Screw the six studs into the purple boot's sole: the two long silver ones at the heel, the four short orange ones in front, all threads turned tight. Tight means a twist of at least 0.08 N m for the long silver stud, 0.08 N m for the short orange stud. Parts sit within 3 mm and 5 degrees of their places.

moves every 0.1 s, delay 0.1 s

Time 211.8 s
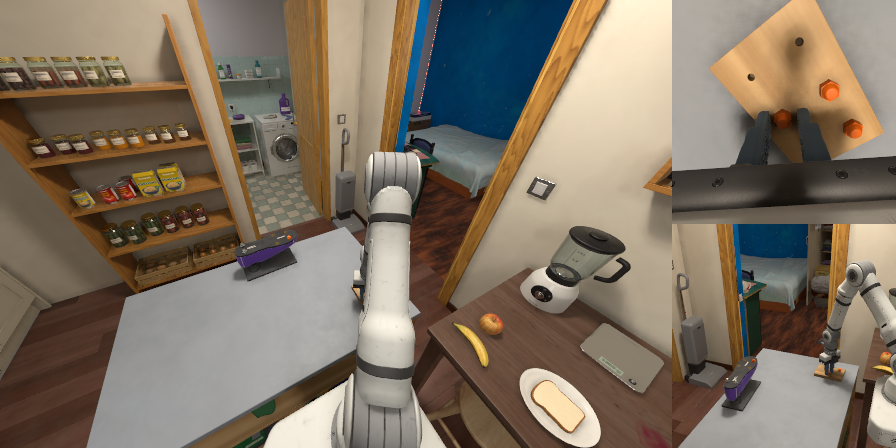C537 R532689379500600500600500491025e528545343

hold
hold
hold
hold
hold
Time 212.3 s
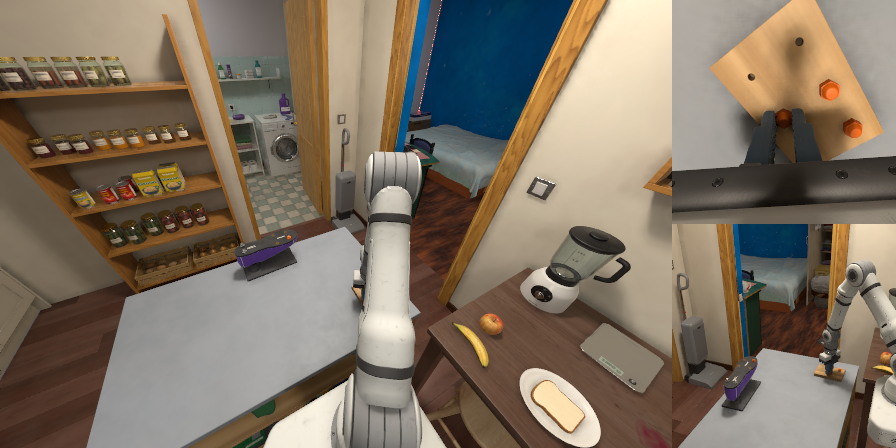C537 R532689379500600500600500491015e528545343

R500500500
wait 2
R500491500
R498480501500497500500
R489468506500486500500
R477462512500472500500
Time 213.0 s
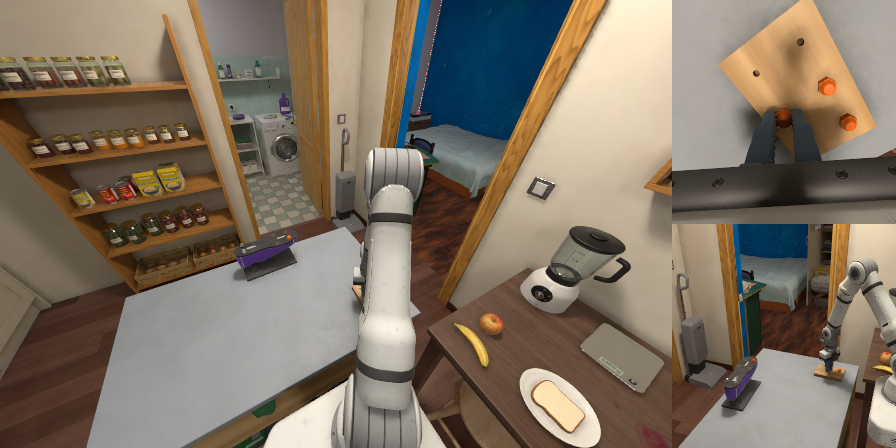C537 R531683379500600500600500495015e527542341

R462461520500458500500
R451463525500448500500
R445468528500444501500
R443472529499443501500
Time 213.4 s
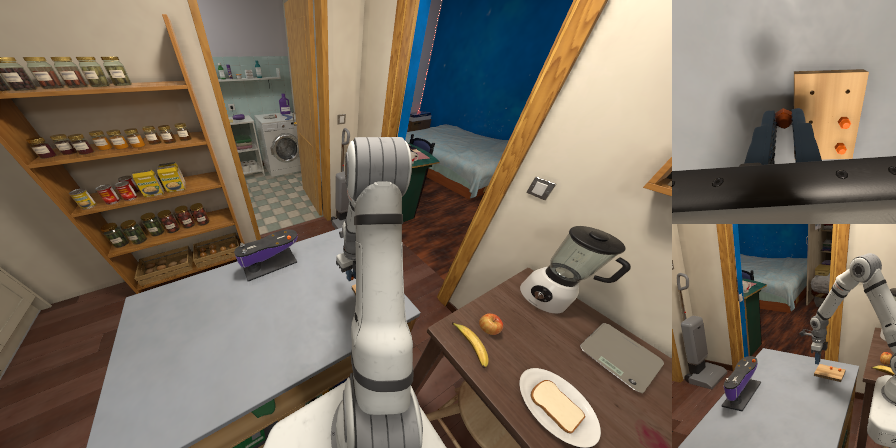C537 R514667388501600501583499556015e518535332

R442475530500443501500
R441477531500443501500
R441479531500443501500
R440481531500443501500
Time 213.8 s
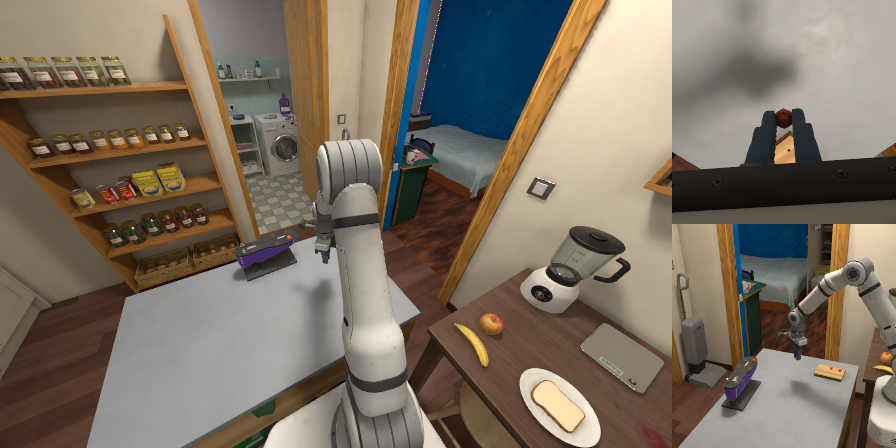C537 R489657401500600500514500599015e507536333

R439484531500443501500
R439486531500443501500
R439488532500443501500
R439492532500444501500
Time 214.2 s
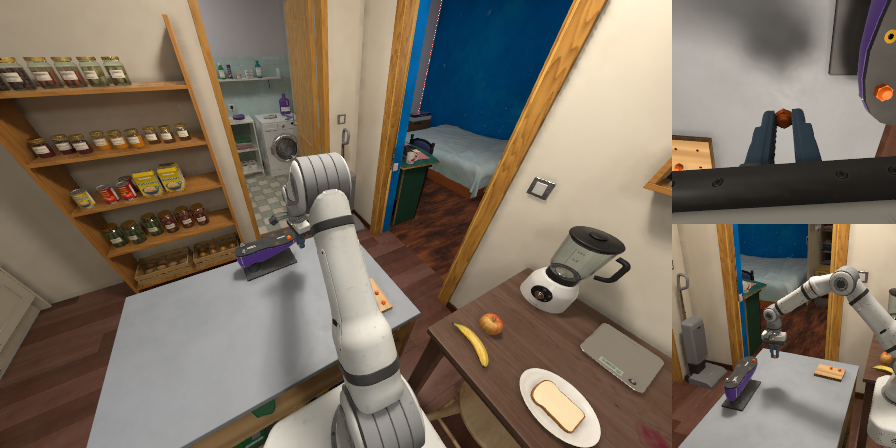C537 R463650414500600499435501576015e495544338

R444498529501448501500
R452504525501454501500
R469509517500465501500
R483512509500476501500
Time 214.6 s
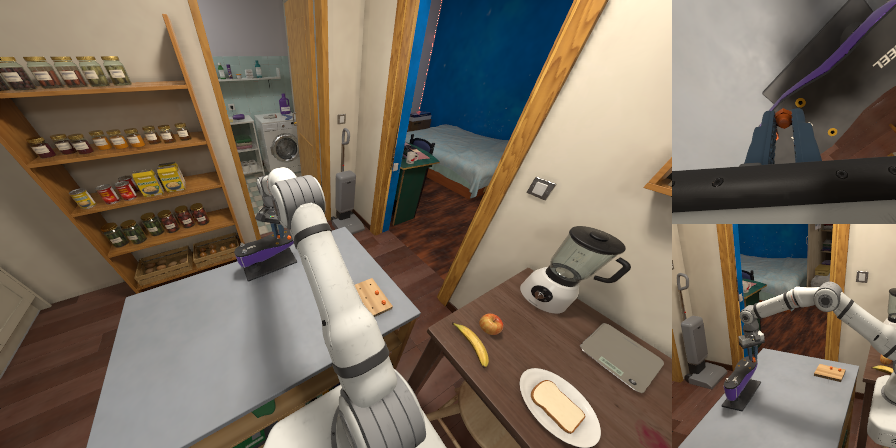C537 R441649425501600499401501514015e482559346

R494508503500487501500
R499503500
hold
hold
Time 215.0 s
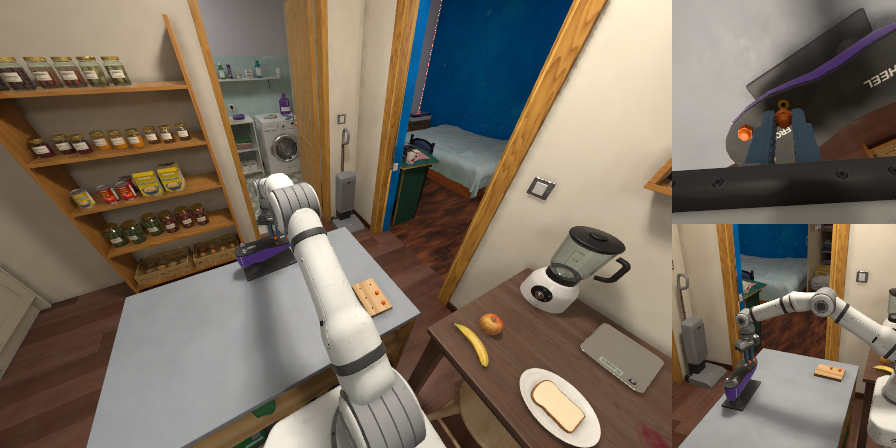C537 R438652426500600499400500497015e479564349

R501504500
R501509500
R501512500
R500511500
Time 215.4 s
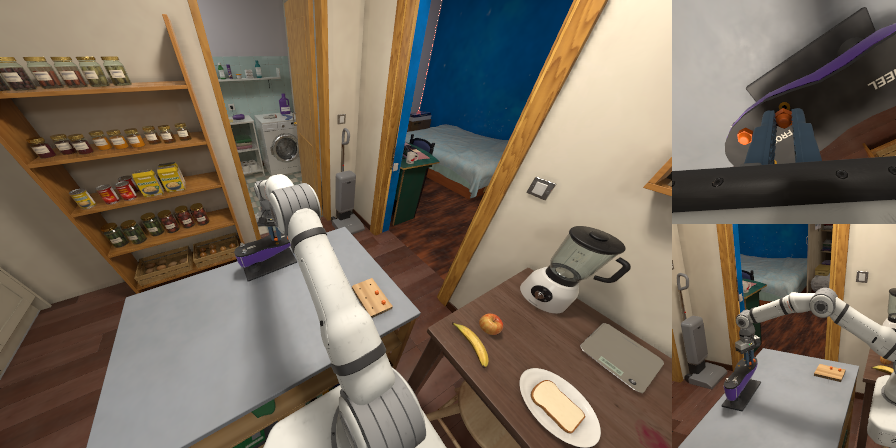C537 R438655426500600499400500498015e479565349

R500508499
R500506499
R500504499
R500503500
